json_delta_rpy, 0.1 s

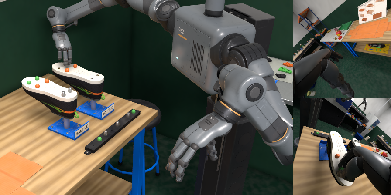R 408 -594 195, -1 -1 -100, 10 99 -1, 9, tips 16 33 123, 24 57 124, 6 60 124, -13 42 57. L 412 472 382, 0 0 -100, -100 0 0, 96, tips 17 13 122, 29 -106 123, 6 -107 125, -18 -107 121. Base. Camera 878 1078 978, -42 -77 -49, -89 45 5

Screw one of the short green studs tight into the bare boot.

{"right": {"position": {"x": 0.1, "y": 0.7, "z": 1.0}, "rotation": {"roll": -0.1, "pitch": -0.3, "yaw": -11.2}, "grip": 0.00, "thumb": {"thumb_x": -0.2, "thumb_y": -5.9, "thumb_z": 2.0}, "index": {"index_x": -0.1, "index_y": 2.7, "index_z": 1.6}, "middle": {"middle_x": 0.0, "middle_y": 3.1, "middle_z": 1.0}}}
